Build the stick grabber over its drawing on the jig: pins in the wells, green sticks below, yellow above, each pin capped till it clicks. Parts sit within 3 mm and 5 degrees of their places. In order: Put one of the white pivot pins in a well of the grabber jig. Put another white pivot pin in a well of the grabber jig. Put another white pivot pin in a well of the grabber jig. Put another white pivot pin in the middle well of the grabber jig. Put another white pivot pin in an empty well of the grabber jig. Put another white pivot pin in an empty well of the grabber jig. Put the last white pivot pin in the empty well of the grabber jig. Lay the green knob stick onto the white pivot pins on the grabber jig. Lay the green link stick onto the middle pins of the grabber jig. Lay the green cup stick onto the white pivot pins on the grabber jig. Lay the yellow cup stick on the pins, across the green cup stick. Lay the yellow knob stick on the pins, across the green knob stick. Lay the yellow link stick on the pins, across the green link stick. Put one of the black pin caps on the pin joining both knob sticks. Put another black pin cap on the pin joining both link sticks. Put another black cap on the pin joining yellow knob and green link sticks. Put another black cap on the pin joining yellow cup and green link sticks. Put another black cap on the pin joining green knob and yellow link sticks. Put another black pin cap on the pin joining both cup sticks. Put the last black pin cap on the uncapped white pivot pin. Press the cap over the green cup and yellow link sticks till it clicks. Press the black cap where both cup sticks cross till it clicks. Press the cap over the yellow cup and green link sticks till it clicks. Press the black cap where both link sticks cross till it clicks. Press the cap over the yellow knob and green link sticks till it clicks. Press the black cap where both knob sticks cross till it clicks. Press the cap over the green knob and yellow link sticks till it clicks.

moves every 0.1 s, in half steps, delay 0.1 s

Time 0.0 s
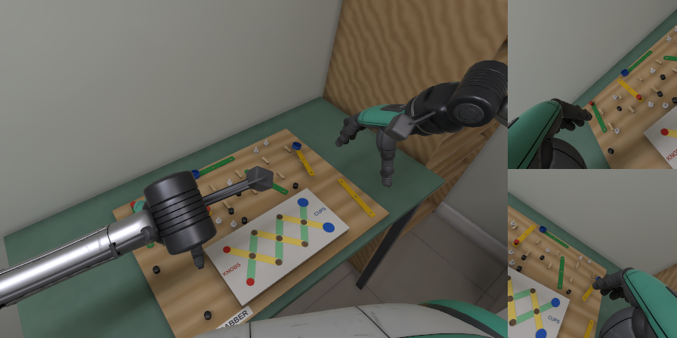C546 R550602353500600500450500587096t515488623i521606624m504606625r487607622l472604602e628574282 L472613321500600500550500413096t515512623i521394624m504394625r487393622l472396602e412575254

hold
Rm500498500
Ri498500500m500481499r500489501l500498501
Ri496500500m500456485r500458494l502476507
Ri495500500m502445462r502437467l506446496
Rm502458456r503449447l507439468
Ri498500500m502482468r502476456l505461455
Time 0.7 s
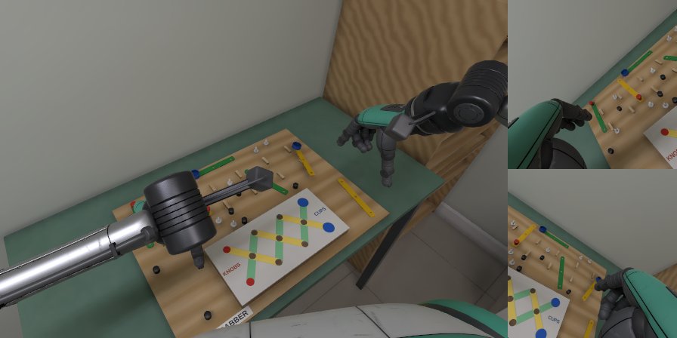C546 R550603353500600500450500587076t515488623i517605624m505553600r488551603l476563606e628574282 L472613321500600500550500413096t515512623i521394624m504394625r487393622l472396602e412575254

Rr501496479l501489465
Rm500499494l500501483
Rm500500496r500500498
Rr500501496l501500497 Lm500502500
Li498500500m500519499r500511501l500502501
